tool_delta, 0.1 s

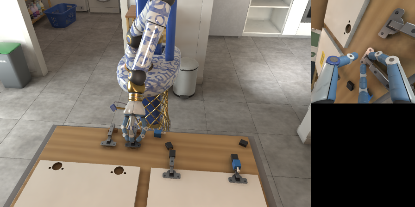R -92 698 651, -6 72 -69, 6 69 72, 30, tips 0 -22 146, 21 12 146, -20 12 146. Base. Camera 1549, 0 62 78, 100 0 0

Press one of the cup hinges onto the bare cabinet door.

R500504506500500500493t500504500i496498500m504498500 B500500500
